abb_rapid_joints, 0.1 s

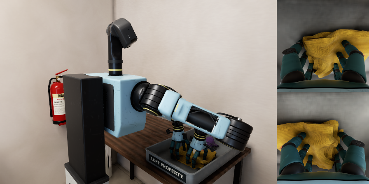R joints 54 58 -79 112 67 -71 -126, 416 -195 26, 6 14 -99, -100 0 -6, 82, tips 19 -50 132, 19 47 133, -19 44 133, -19 -47 133. L joints 61 3 -87 80 -120 78 78, 414 -98 25, 6 -13 -99, 100 0 6, 94, tips 18 56 133, 19 -54 134, -19 -49 134, -19 48 134. Torso joints 741. Base. Camera -401 -703 562, 63 76 -18, 77 -64 0
T_ROB_R: MoveAbsJ [54.2,57.7,-79.1,112.1,67.0,-70.6,-125.7], vmax, fine, tool0;
T_ROB_R: g_MoveTo 81.6;
T_ROB_R: Set_thumb [18.6,-50.5,132.4];
T_ROB_R: Set_index [18.6,47.3,132.7];
T_ROB_R: Set_middle [-18.6,43.9,133.1];
T_ROB_R: Set_ring [-18.6,-46.9,133.3];
T_ROB_L: MoveAbsJ [61.1,3.0,-87.3,80.4,-120.2,78.0,77.7], vmax, fine, tool0;
T_ROB_L: g_MoveTo 93.9;
T_ROB_L: Set_thumb [18.4,56.0,132.8];
T_ROB_L: Set_index [18.6,-54.2,133.8];
T_ROB_L: Set_middle [-18.6,-48.8,134.1];
T_ROB_L: Set_ring [-18.6,48.0,133.7];
Set_torso [740.9];
Set_base [0.0,0.0,0.0];

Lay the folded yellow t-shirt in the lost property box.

T_ROB_R: MoveAbsJ [54.0,57.7,-79.2,111.9,67.0,-70.3,-125.9], vmax, fine, tool0;
T_ROB_R: g_MoveTo 78.9;
T_ROB_R: Set_thumb [18.6,-49.4,132.0];
T_ROB_R: Set_index [18.6,45.5,132.1];
T_ROB_R: Set_middle [-18.6,46.2,132.0];
T_ROB_R: Set_ring [-18.6,-47.5,132.4];
T_ROB_L: MoveAbsJ [60.9,3.1,-87.4,80.1,-120.2,77.7,77.5], vmax, fine, tool0;
T_ROB_L: g_MoveTo 95.3;
T_ROB_L: Set_thumb [18.4,56.7,131.7];
T_ROB_L: Set_index [18.6,-55.7,132.2];
T_ROB_L: Set_middle [-18.6,-53.9,132.0];
T_ROB_L: Set_ring [-18.6,52.7,132.1];
